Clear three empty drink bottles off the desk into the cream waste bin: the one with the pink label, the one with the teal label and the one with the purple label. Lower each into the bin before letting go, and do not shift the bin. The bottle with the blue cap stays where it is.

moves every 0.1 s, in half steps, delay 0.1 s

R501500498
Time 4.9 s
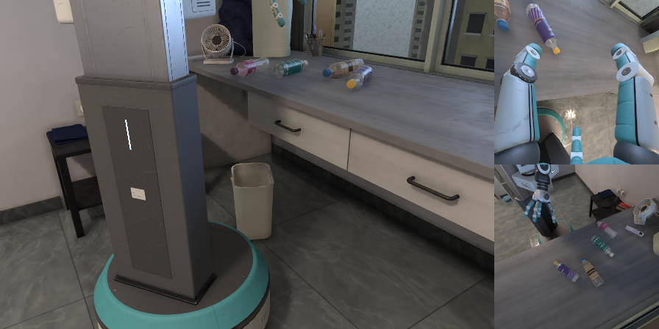C524 R541513582567573488472509404158t500410647i585472647m553573647r447573647l415472647e456385549

R501502498
R501512498e500514500
R500526500e498528499
R498538499e500540500
R499548497e505542504
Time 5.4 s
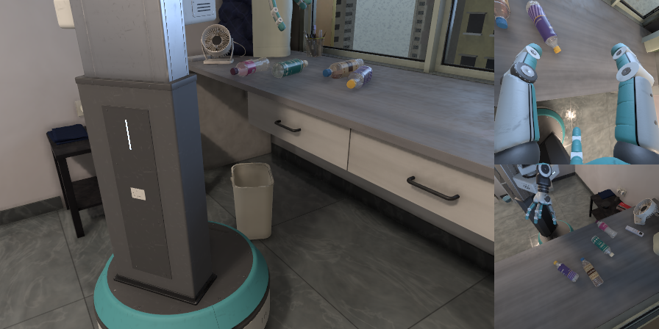C524 R541519582567573487472509404158t500410647i585472647m553573647r447573647l415472647e456390550

R501552498e508544508
R501544498e503542503
R501538498e498540499
R499538497e498540499
R500538500e498540499
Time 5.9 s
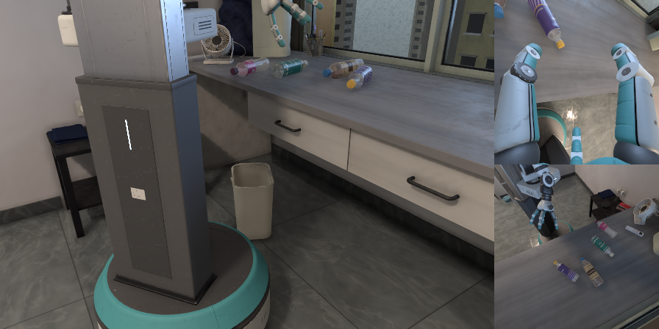C524 R541531582567573487472509404158t500410647i585472647m553573647r447573647l415472647e457402551

R500540500e500540500
R501540498e500540500
R501540498e500540500
R501538498e498540499
R498538499e498540499
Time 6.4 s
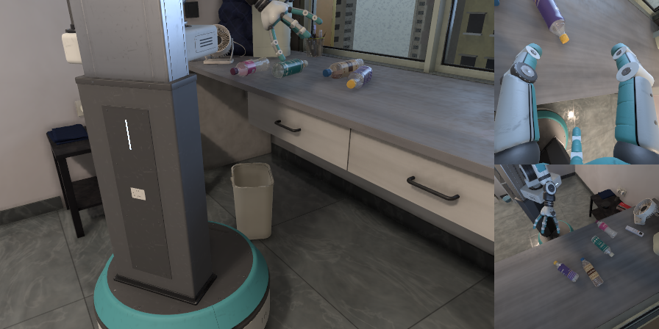C524 R541543582567573487472509404158t500410647i585472647m553573647r447573647l415472647e457413551

R498534499e495538496
R501526498e489536489
R501512498e490522492
hold
hold
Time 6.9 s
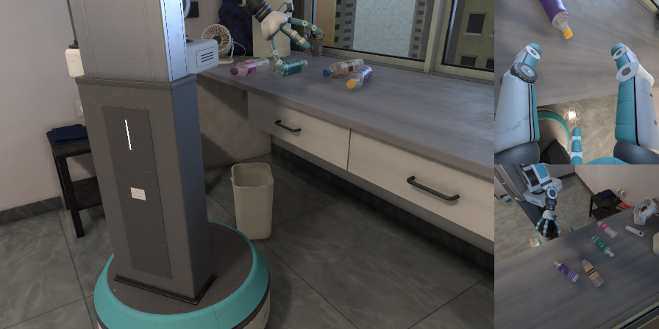C524 R541548582567573488472509404158t500410647i585472647m553573647r447573647l415472647e456420549

hold
hold
R488502530509500499500t500501500i499500500l501500500
R475502561518500499500t500504500i496501500m498497500r502497500l504501500
R465502579522502500500t500507500i493502500m496494500r504494500l507502500
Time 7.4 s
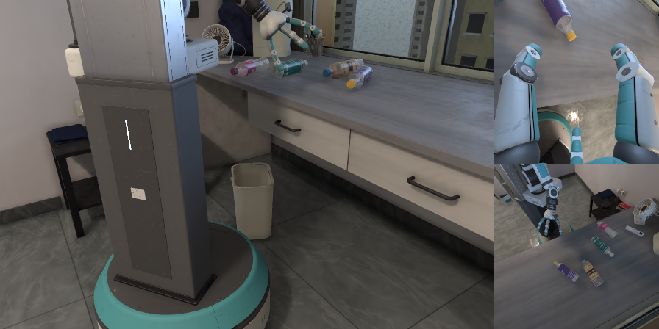C524 R537549591568573493472517406158t500413647i583473647m552571647r448571647l417473647e455420551

R459502587525502502500t500510500i491503500m494492500r506492500l509503500
R456502590528500501500t500510500i490503500m494491500r506491500l510503500
R454500589528500501500t500509500i495502500m495493500r505493500l505502500
R453498587527498503500i497501500m498497500r502497500l503501500
R451498586527498503500t500499500
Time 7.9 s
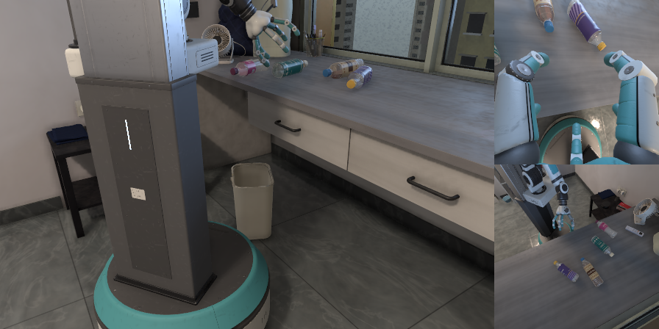C524 R524549617567574512471540413134t500426647i573476647m544561647r455561647l427476647e454421556

R449498585526500504500t500502501i486505501m492489501r508489501l514505501
R449498585527500507500t500496500i500500499m500500499r500500499l500500499
R449498585527498507500t500501499i500500499m500500499r500500499l500500499
R447498584527498507500t500507500i494502500m496495500r504495500l506502500
R447496584527500509500t500503500i501500500m501502500r499502500l499500500
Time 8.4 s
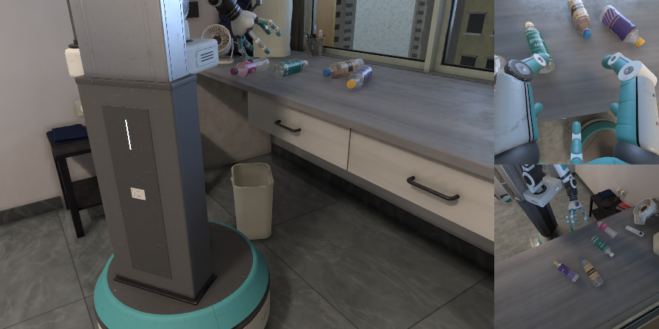C524 R511548639563573528469557424128t500426647i568478647m542558647r458558647l432478647e452422562

R448496582527500509500m501502500r499502500
R447498584527498509500t500497499
R447500584526498511500
R451504586523500512500
R454506585523502512500
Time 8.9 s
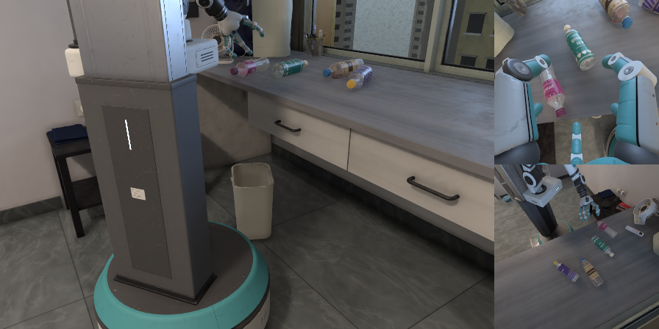C524 R496549663556570545462570439131t500426646i569478647m543559647r457559647l431478647e449426572

R461512579523502512500
R471516568521500511500
R484514548514500508500
R493510527508500506500
R497504512
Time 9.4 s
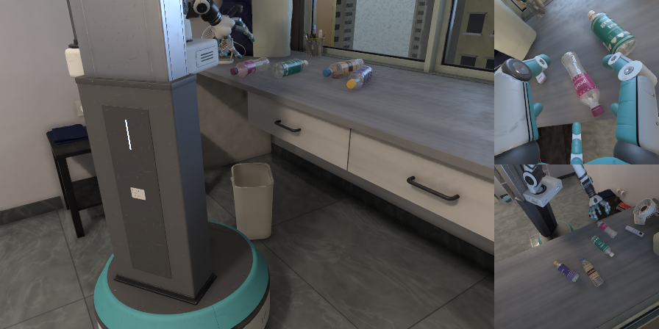C524 R489553680551567554455574451131t500426646i569478647m543559647r457559647l431478647e449431583

R499498502502500501500
hold
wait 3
R502498496
R502496494
hold
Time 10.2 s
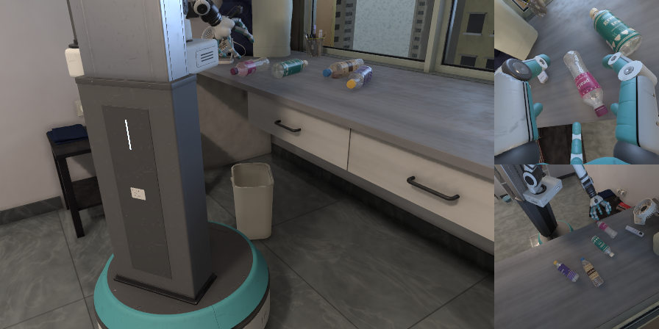C524 R489553680551567555455575451131t500426646i569478647m543559647r457559647l431478647e449431583

hold
hold
R517520507
R530542517500498500500
R535554521
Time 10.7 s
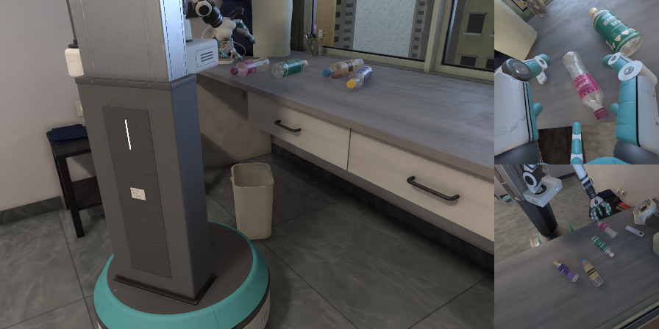C524 R492557682551567555455575451131t500426646i569478647m543559647r457559647l431478647e451434587

R530552521502498501500
R524546521
R520540519
R519532517
R516526513
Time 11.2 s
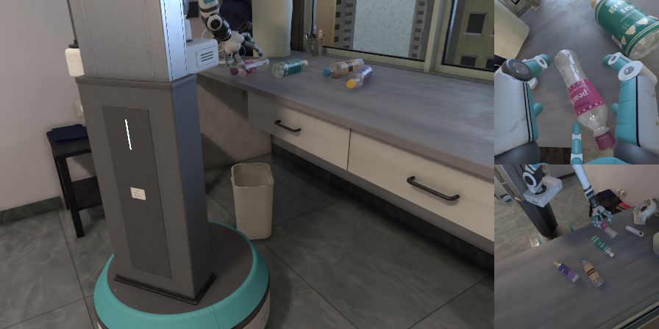C524 R498570688550567555455575451131t500426646i569478647m543559647r457559647l431478647e455443598

R508514506
hold
hold
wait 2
R501502498t500507501i498501500m498497500r502497500l502501500
R501504498t500511501i494502500m496495500r504495500l506502500
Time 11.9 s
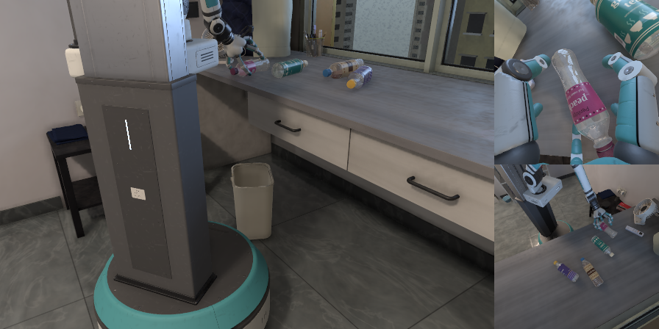C524 R499572689550566556455575451131t500426646i569478647m543559647r457559647l431478647e456445600

R501506498t500513500i491503500m494492500r506492500l509503500
R501508498i489503500m494491500r506491500l511503500
R502510496i489503500m493490500r507490500l511503500
R502508496t500502500i489503500m493490500r507490500l511503500
R501506498t500503500i489504500m493490500r507490500l511504500
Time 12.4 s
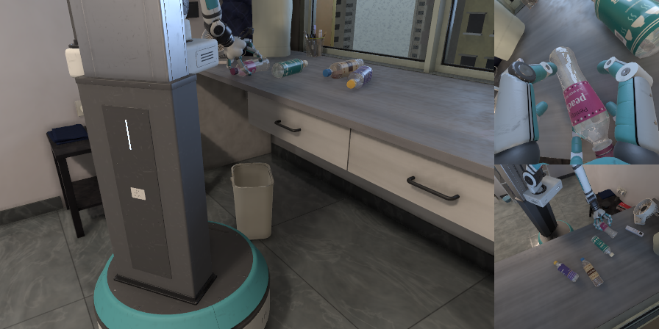C524 R499575689550566556455575451103t500440646i557481647m535548647r465548647l443481647e456447601

R501506498t500505500i489504500m493490500r507490500l511504500
Rt500507500i489504500m501502500r499502500l511504500
Rt500509500i489504500m501504500r499504500l511504500
Rt500510500i488504500l512504500
Rt500511500i488504500l512504500
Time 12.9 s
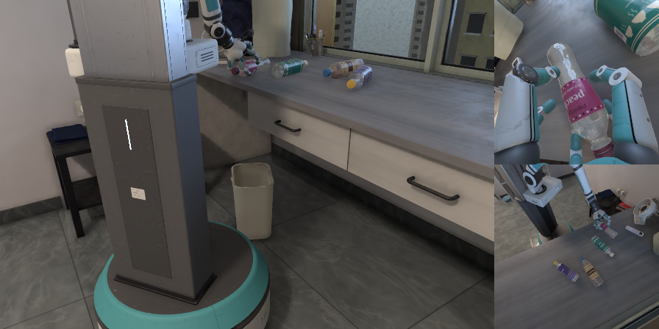C524 R499576689550566556455575451092t500449647i541487647m533544647r467544647l459487647e457448602

Rt500511500i488504500l512504500
Rt500512500i488504500l512504500
Rt500512500i488504500l512504500
Rt500512500i494502499l506502499
Rt500511500i499500499l501500499
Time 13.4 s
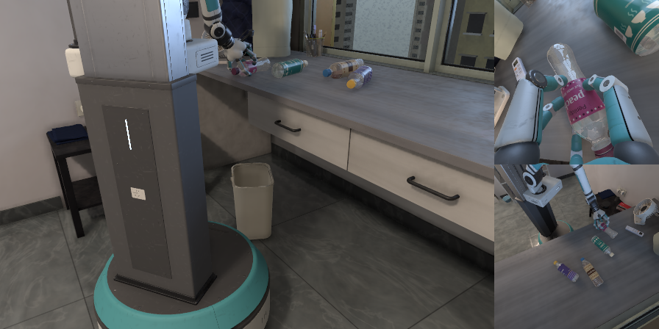C524 R499576689550566556455575451081t500467647i526492648m533545647r467545647l474492648e457448602

Rt500511500
Rt500500499i492502497m497496499r503496499l509502497
Rt500501498i486504495m494492499r506492499l514504495
Rt500503495i482506492m491487497r510487497l518506492
Rt500505497m491488498l518506492
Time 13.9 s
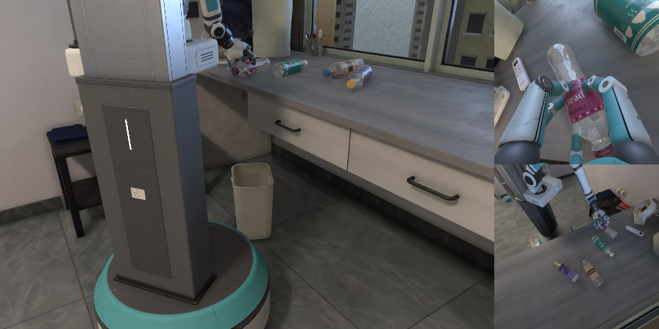C524 R499576689550566556455575451072t500475645i525492647m532543646r468543646l475492647e457448602

Ri483506492r508490498
R501498498
Rm492491498
hold
R501494498
R500478496
R496460494
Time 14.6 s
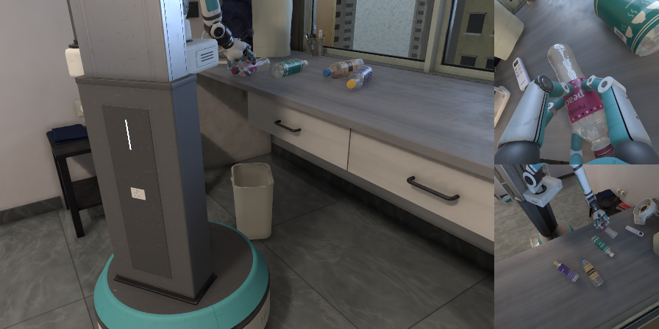C524 R499575689550566556455575451067t500478643i525491647m531541646r469541646l475491648e456446601

R494438493
R495424491
R496416490
R495414491
R494420493
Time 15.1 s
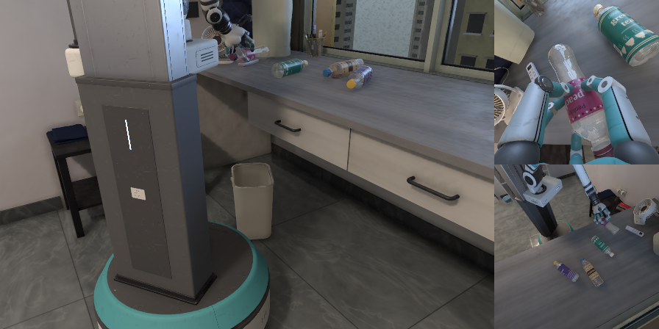C524 R498556688550566556455575451066t500478643i525491647m531541646r469541646l475491648e453435588

R494438493
R498466495
hold
hold
hold
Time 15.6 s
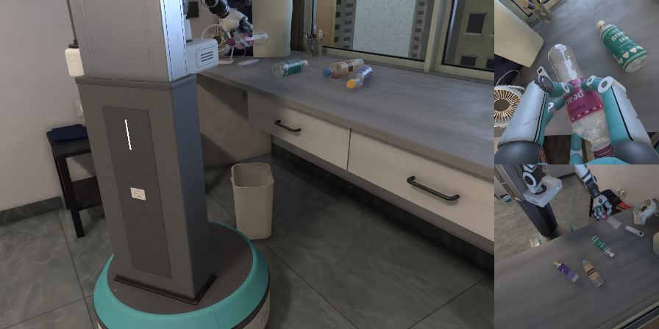C524 R496546687550567556455575451066t500478643i525491647m531541646r469541646l475491648e452431582

R484496487502504510500r508492498
R466496477505510519500
R454496470506512526500
R450498468507514531500
R449498466506514533500
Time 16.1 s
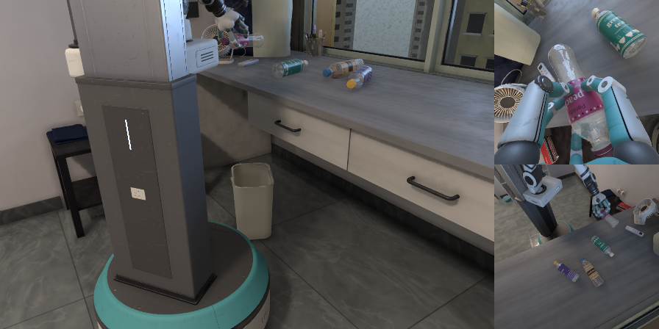C524 R488546682543572555441568457066t500478643i525491647m531541646r469541646l475491648e449428576

R449500466506514533500
R449500466507514531500
R449502466507514531500
R449502466506514533500
R449504466506516533500
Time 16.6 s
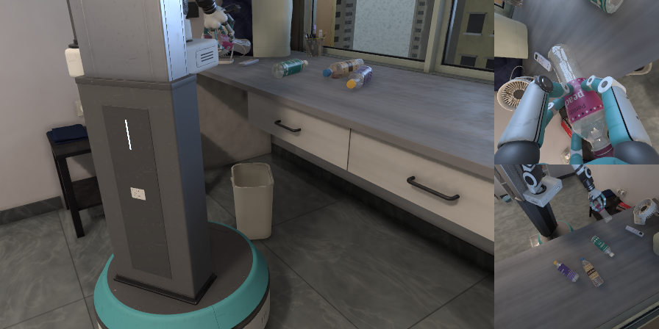C524 R474546673528579554418549471066t500478643i525491647m531541646r469541646l475491648e447424568

R447506465506516533500
R447508465506514533500l517507491
R447510465505514530500
R447514465505516530500
R447516465504516532500
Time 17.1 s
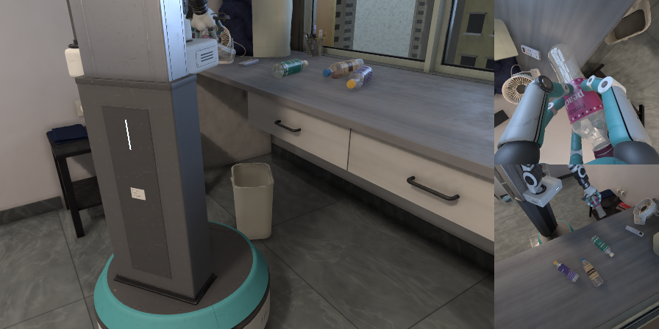C524 R459548664512582555404523486066t500478643i525491647m531541646r469541646l475491647e445421561

R450520464504516532500
R454520465503516529500
R458520470503514525500
R470514479502510516500
R482510486502506510500
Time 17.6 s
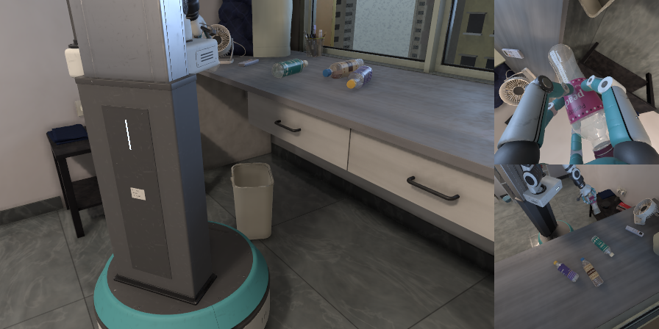C524 R446553656498582557400497501066t500478643i525491647m531541646r469541646l475491647e444421559

hold
R497502497
hold
R501498498
hold
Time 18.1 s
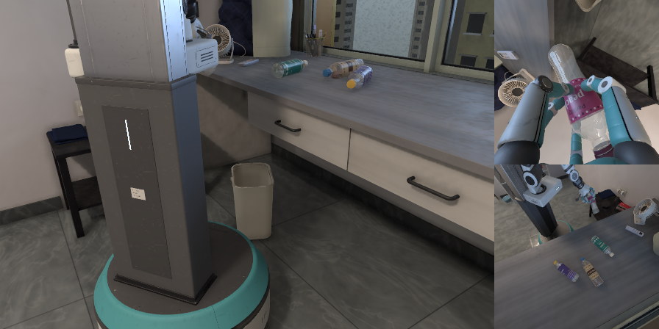C524 R444554655497581558400494503066t500478643i525491647m531541646r469541646l475491647e444421559

R501502498
R501508498e500510500
R501514498e499518497
R501518498e500524496
R501526498e501528498
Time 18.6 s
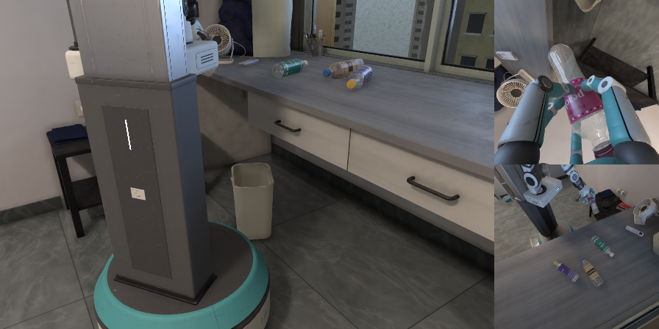C524 R444557655497581558400494503066t500478643i525491647m531541646r469541646l475491647e444424559

R503532499e500534500
R501538498e499538502
R501544498e500542504
R502550496e501544509
R501546498e500542506
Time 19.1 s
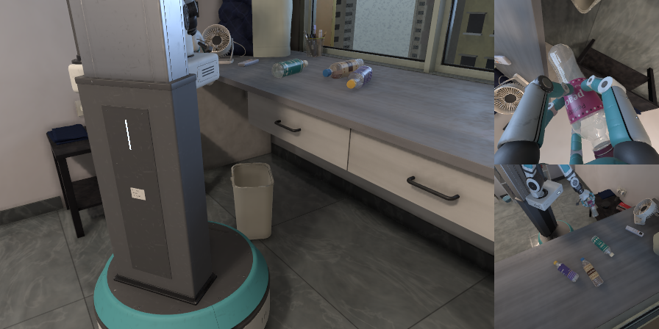C524 R444568655497582558400494503066t500478643i525491647m531541646r469541646l475491647e444435561

R501540498e499540502
R501536498e500540500
R501538498l517508491e500540500
R501538498e500540500
R501536498e499540497
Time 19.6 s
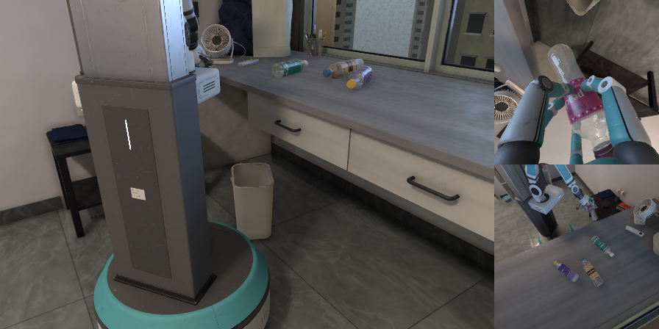C524 R444580655497581558400494503066t500478643i525491647m531541646r470541646l475491647e444446561

R501536498e501540498
R501540498e500540500
R501538498e500540500
R501536498e501540498
R501538498e500540500
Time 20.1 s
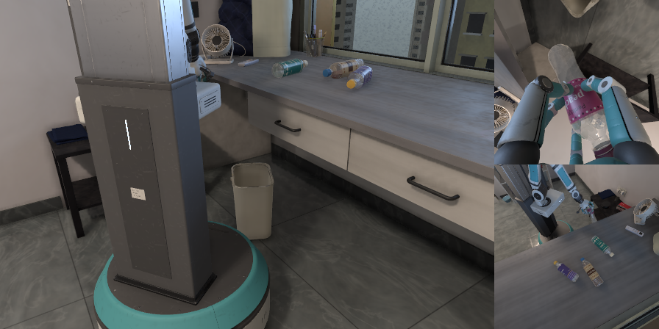C524 R444592655497581558400494502066t500478643i525491647m531541646r470541646l475491647e444457561

R503540499e500540500
R503538499l517507491e501540498
R501540498e500542500
R501540498e500542500
R501538498e501540498
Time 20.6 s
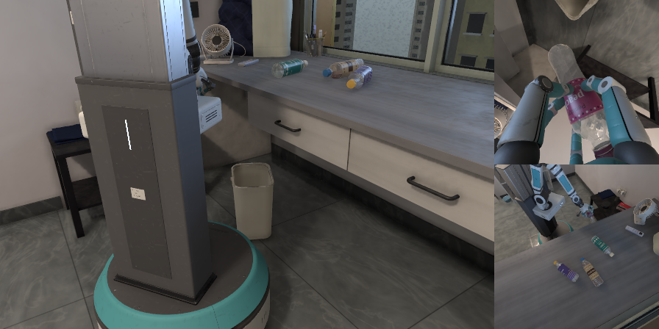C524 R444603655497581558400494502066t500478643i525491647m531541646r470541646l475491647e444469561

R501536498e499540497
R501540498e500540500
R501540498m491492498e500542500
R501540498e500542500
R501538498t500501499e500540500
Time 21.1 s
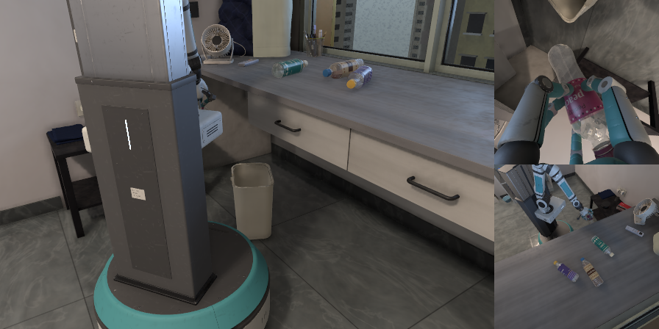C524 R444614655497581558400494502066t500478643i525491647m531541646r470541646l475491647e444480561

R501536498e500540500
R501538498e500540500
R501538498e501540498
R501538498e500540500
R501538498e499540502
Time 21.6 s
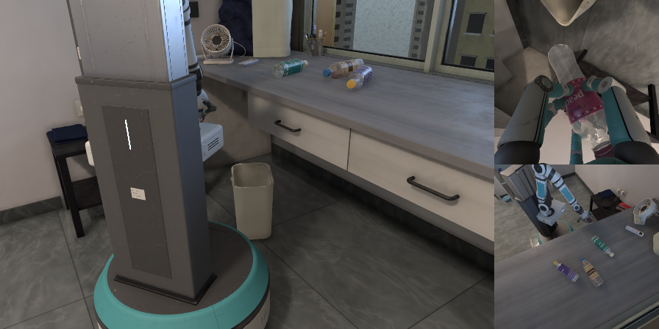C524 R444625655497581558400494503066t500479643i525491647m531541646r470541646l475491647e444491561

R501536498e501540498
R501538498i483507492e500540500
R501538498e500540500
R500538500e500540500
R500538500e500540500
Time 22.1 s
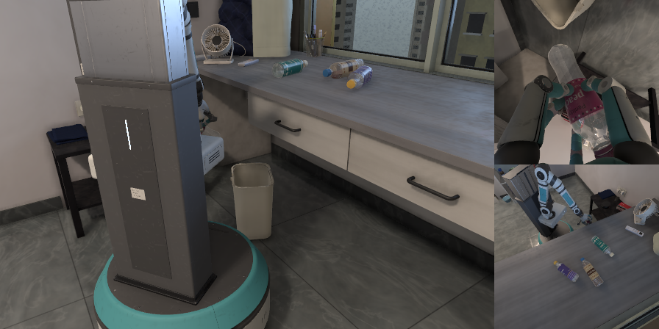C524 R444636655497581558400494502066t500479643i525491647m531541646r470541646l475491647e444502561

R501536498e501540498
R501538498e500540500
R503538499e500540500
R503538499e500540500
R501534498e500538496
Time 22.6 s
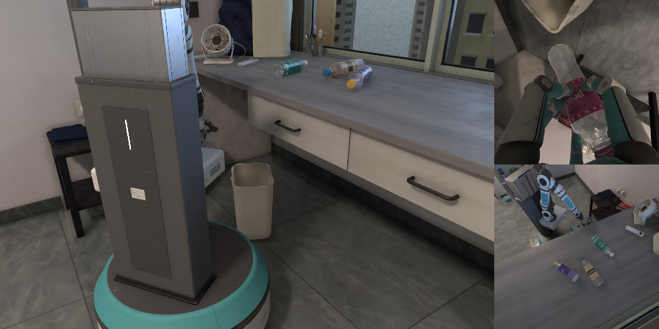C524 R444647655497581558400494503066t500479643i525491647m531541646r470541646l475491647e444513561

R501528498e500538489
R500520500e498532488
R500514500e500520496
R501508498e500510500
R501504498
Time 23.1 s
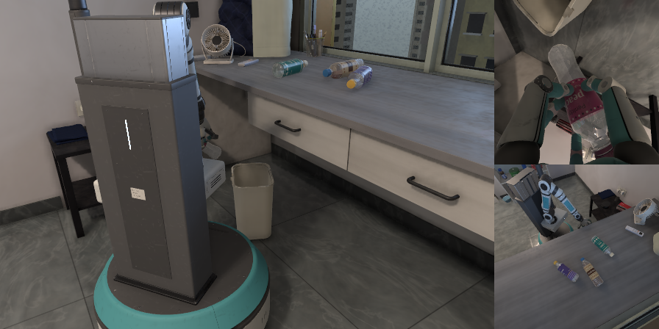C524 R444653655497581558400494503066t500479643i525491647m531541646r470541646l475491647e444520559

hold
hold
R506500500501502503500
R524504510504510506500t500500501
R545510523507518509500
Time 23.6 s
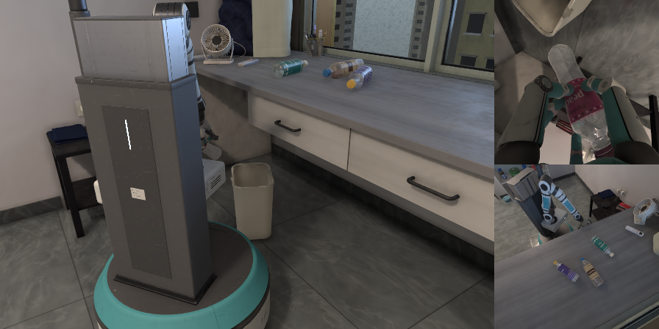C524 R445654656497581558400493504066t500479643i525491647m531541646r470541646l475491647e444521561

R559516531509526510500
R568518535511530511500t500500499
R570518536512530512500
R569518533515530511500
R567518532514532508500i483506492m492491498r507491498l517506492
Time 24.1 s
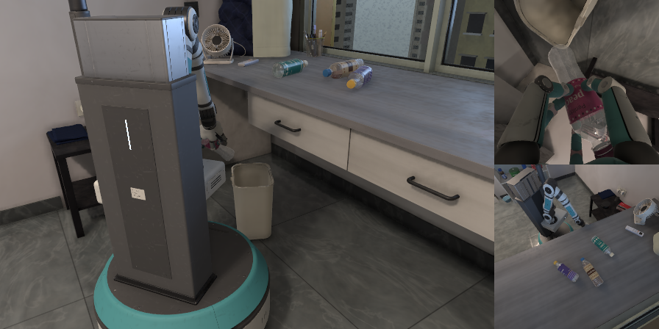C524 R462659665504575566406481527067t500478643i525491647m531541646r470541646l475491647e450525573

R564518533514532508500
R564518533514532508500
R563518531515532506500
R556516528513528505500t500501500
R548514525511524505500
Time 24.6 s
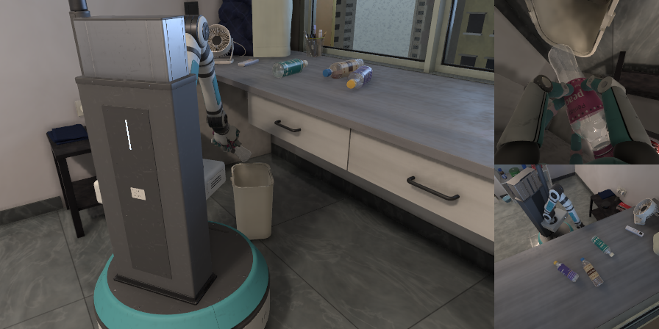C524 R480664675519567572419469550066t500478643i525491647m531541646r469540646l475491648e456533585

R536508517507518503500
R520504508506512502500
R509502504
R502500501501502498500
hold
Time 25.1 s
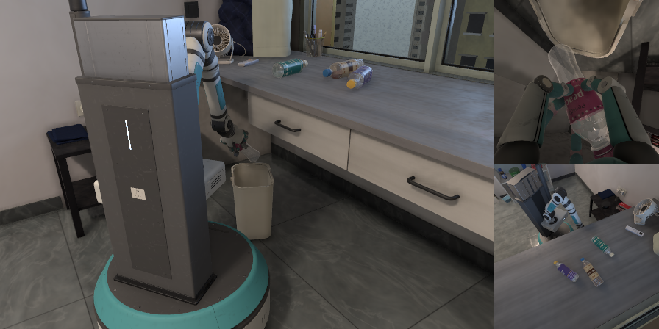C524 R487666678526564572427464558066t500479643i525491647m531541646r469540646l475491648e457535589

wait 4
R500498500
hold
hold
hold
R512526503499506508500
R526558506498512516500
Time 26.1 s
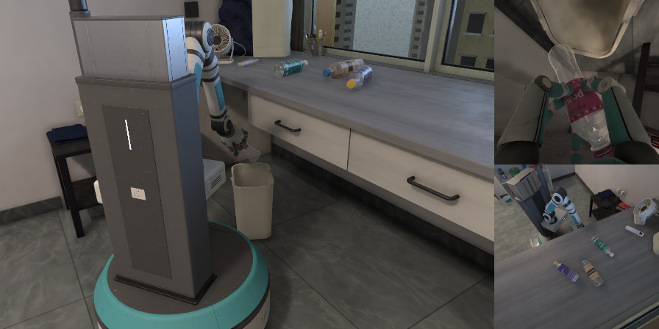C524 R487667679527564572427465559066t500479643i525491647m531541646r469540646l475491648e458537590

R536578508499516519500
R537584509498518521500
R533590509498518521500
R527592509500518520500
R520592508500520520500
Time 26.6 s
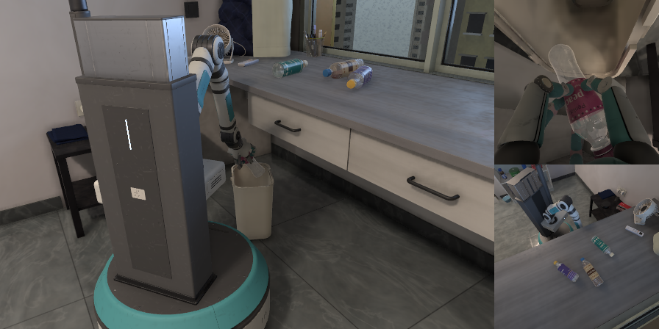C524 R496690681525571566445454570066t500479643i525491647m531541646r469540646l475491648e467554604

R515594506500522520500
R514596504499520517500
R514594502499516517500
R513590501498512514500
R509586499497506512500
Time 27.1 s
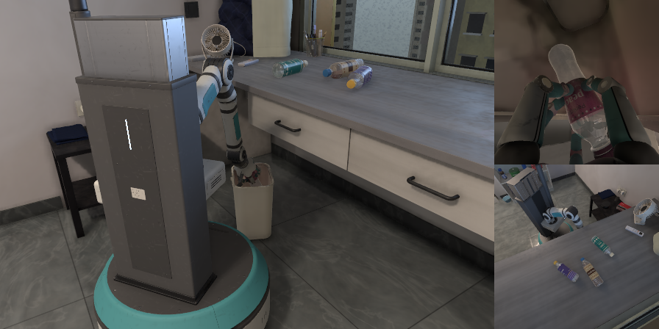C524 R500717683523575561467447578066t500479643i525491647m531541646r469540646l475491648e473576614

R505574498496502509500
R506562496497500507500
R503550497496500505500
R502544496497498503500
R502534496497498503500
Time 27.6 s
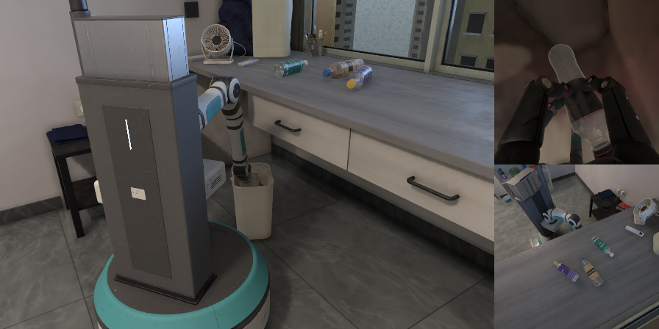C524 R501736683519579558472448581066t500479643i525491647m531541646r469540646l475491648e477590617

R502528496497498503500
R501514498
hold
hold
hold
